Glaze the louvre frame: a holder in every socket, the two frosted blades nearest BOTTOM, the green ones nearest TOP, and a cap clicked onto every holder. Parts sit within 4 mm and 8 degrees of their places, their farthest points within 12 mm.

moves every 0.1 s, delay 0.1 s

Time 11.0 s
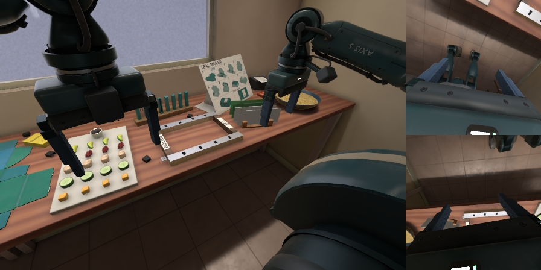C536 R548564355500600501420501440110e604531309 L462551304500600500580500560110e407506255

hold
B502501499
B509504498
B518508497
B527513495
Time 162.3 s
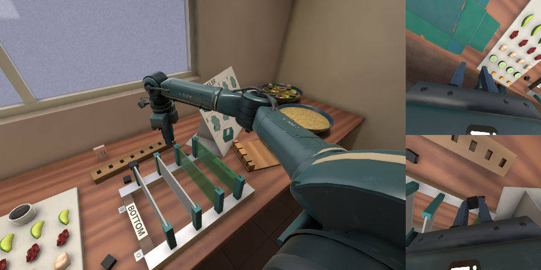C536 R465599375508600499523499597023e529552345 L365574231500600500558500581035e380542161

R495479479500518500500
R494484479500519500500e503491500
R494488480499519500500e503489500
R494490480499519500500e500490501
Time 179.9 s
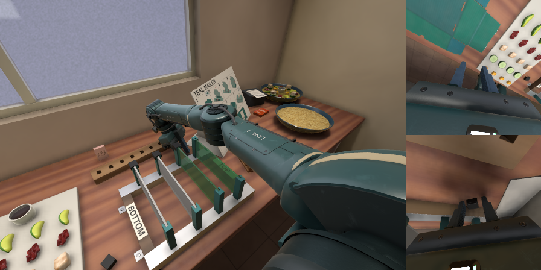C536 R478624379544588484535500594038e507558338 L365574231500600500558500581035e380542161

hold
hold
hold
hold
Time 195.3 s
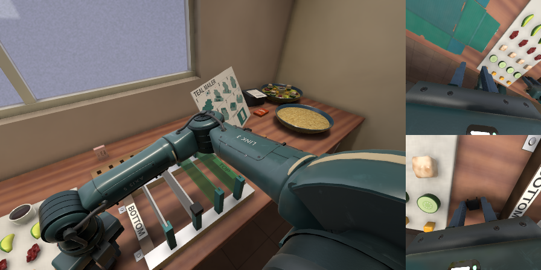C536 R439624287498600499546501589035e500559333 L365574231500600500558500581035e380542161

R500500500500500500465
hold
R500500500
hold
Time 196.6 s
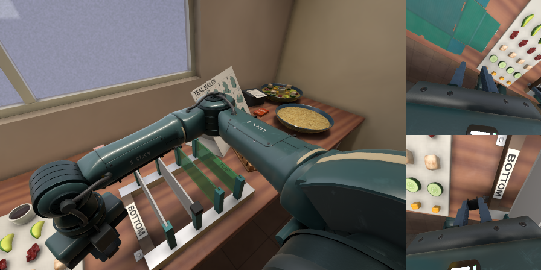C536 R447605288498600500554502584023e504550337 L365574231500600500558500581035e380542161

R542468508499515499500
R544470508499516499500
R543471508500515499500
R539476508500514499500
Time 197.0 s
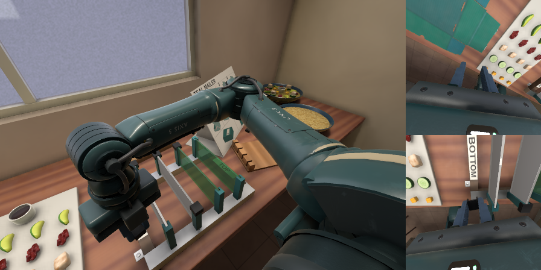C536 R465592292498600499571502571023e519543343 L365573231500600500558500581035e380542161

R532483507500511499500
R521494504500507499500
R511503502500504500500
R504506501
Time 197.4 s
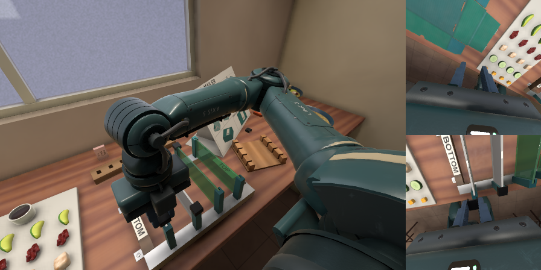C536 R476586295498600500580501560023e532539345 L365573231500600500558500581035e380542161

R501505500
hold
R500501500
hold
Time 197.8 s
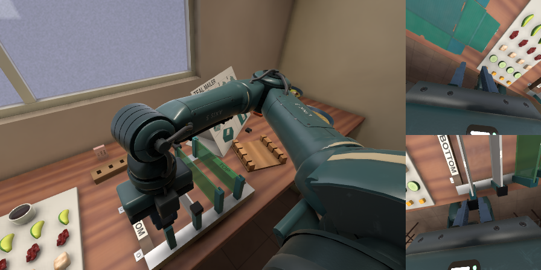C536 R477588295498600500580502559023e534540346 L365574231500600500558500581035e380542161

hold
R499509500
R499518500500499500500
R500518500
R500513500
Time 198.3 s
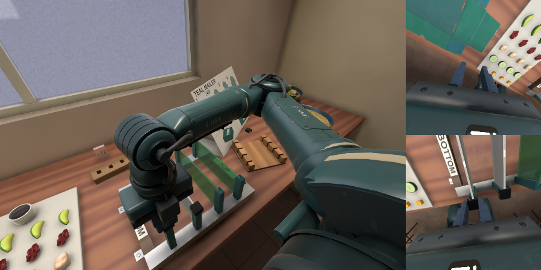C536 R477593295498600500580502560023e534544346 L365574231500600500558500581035e380542161

R500510501
R499509501
R500506500
R501504498500501500500
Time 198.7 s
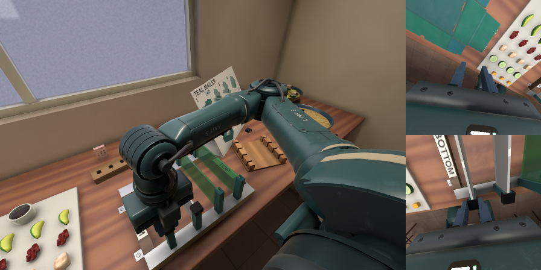C536 R477597295498600500580502560023e534545346 L365573231500600500558500581035e380542161

hold
R501505499
R501510499
R501516499
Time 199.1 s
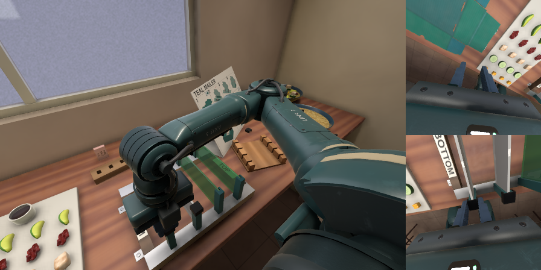C536 R477597295498600500580502559023e534546346 L365574231500600500558500581035e380542162

R501516499
R501514500
R501508500
R501503500
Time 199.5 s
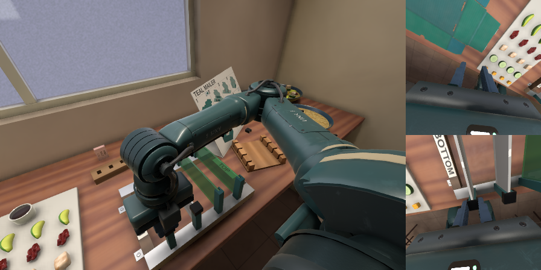C536 R477597295497600500580502559023e534546346 L365574231500600500558500581035e380542162

R501502500
hold
hold
hold
R501499499
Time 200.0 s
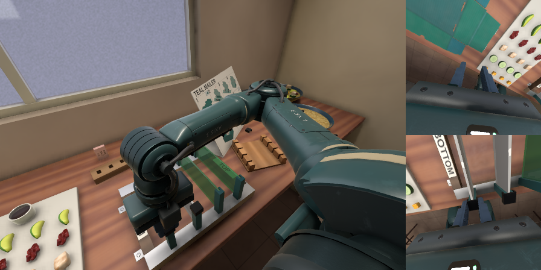C536 R477597295498600500580502559023e534546346 L365573231500600500558500581035e380542161

R501498499
hold
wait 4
R501500500500500500512
R501502500
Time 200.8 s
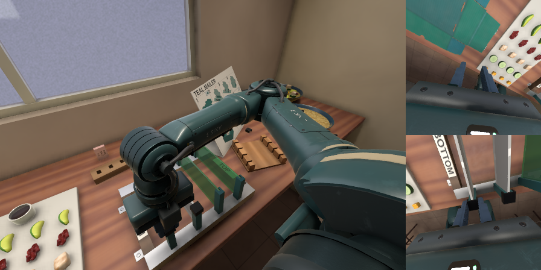C536 R477597295498600500580502559023e534546346 L365573231500600500558500581035e380542161

hold
R499500500
R499498500
R500497500e498493499
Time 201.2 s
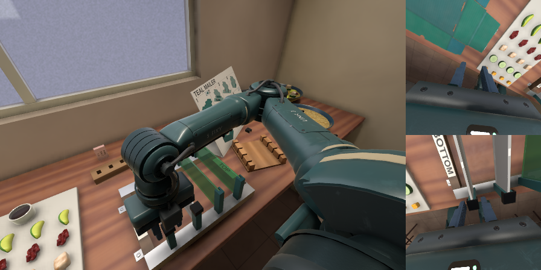C536 R477597295498600500580502559035e534546346 L365573231500600500558500581035e380542161

R500492500e499492500
R500486500e499490499
R500483500e499489499
R500483500e499491499
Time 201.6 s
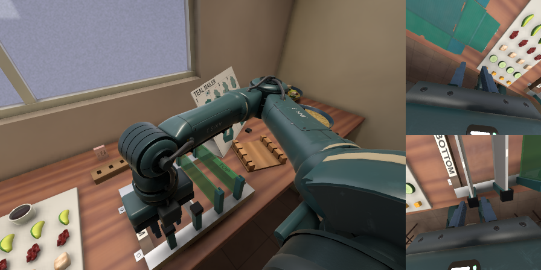C536 R477593295498600500580502559035e534542346 L365574231500600500558500581035e380542161

R500489500
hold
hold
hold
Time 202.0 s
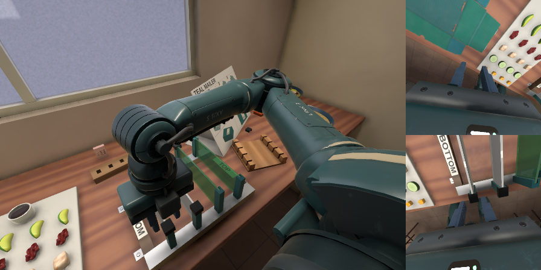C536 R477589295498600500580502559035e534540346 L365573231500600500558500581035e380542162

hold
B500501501
B501502508
B502505521
B504509536
R499500499 B505513549
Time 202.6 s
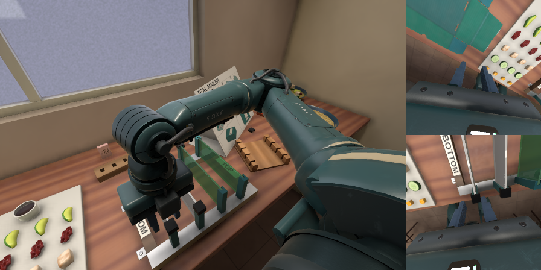C536 R477589295498600500580502559035e531540346 L365573231500600500558500581035e380542159

B506516560
B506519568
B507520573
B507520574
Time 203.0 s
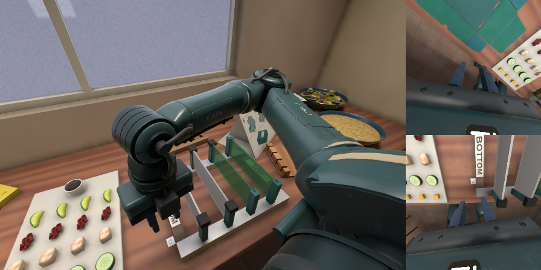C536 R477589295498600500580502559035e534540345 L365573231500600500558500581035e379542161

B507519572
B506517568
B505515559
B504512547
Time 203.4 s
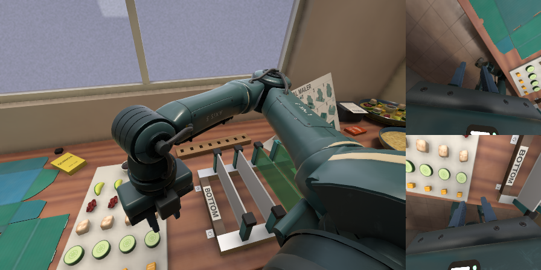C536 R477589295498600500580502559035e531540346 L365573231500600500558500581035e380542159

B503509533
B502505519
B501502509
B502502512
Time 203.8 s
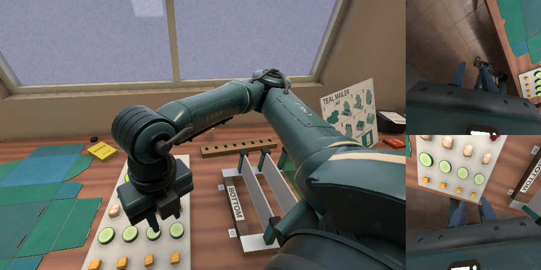C536 R477589295498600500580501559035e534540346 L365573231500600500558500581035e380542162

B504506526
B507510542
B509513554
B510515564
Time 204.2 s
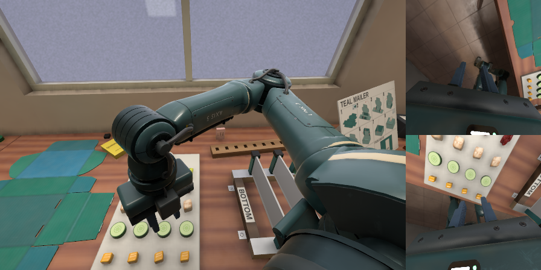C536 R477589295498600500580502559035e534540346 L365573231500600500558500581035e379542162

B511516571
B511517574
B511517574
B511517570
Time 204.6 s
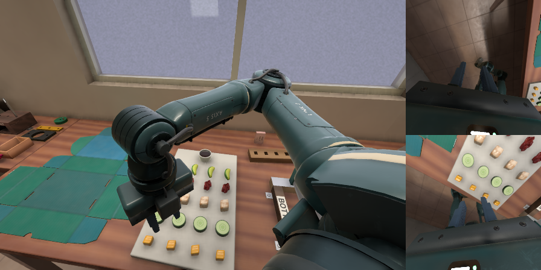C536 R477589295498600500580502559035e534540346 L365573231500600500558500581035e380542161

B510515563
B509513554
B507510543
B504506529
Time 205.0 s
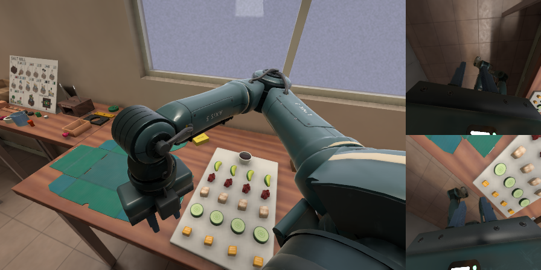C536 R477589295498600500580502559035e534540346 L365573231500600500558500581035e380542162

B502502513
B502500508
B505499517
B510499533
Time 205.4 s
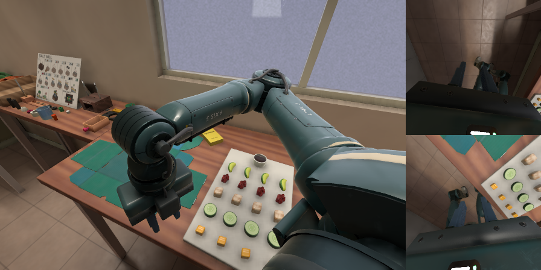C536 R477589295498600500580502559035e532540346 L365573231500600500558500581035e380542161

B515499548
B518498559
B520498567
B522498573
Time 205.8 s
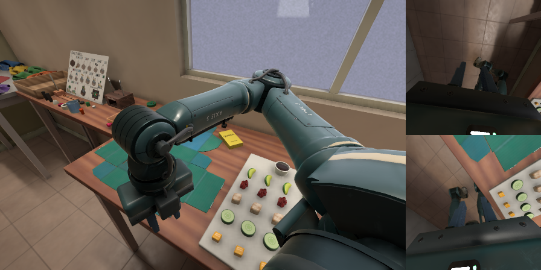C536 R477589295498600500580502559035e530540347 L365573231500600500558500581035e381542159

B523498575
B522498572
B520498567
B518498559
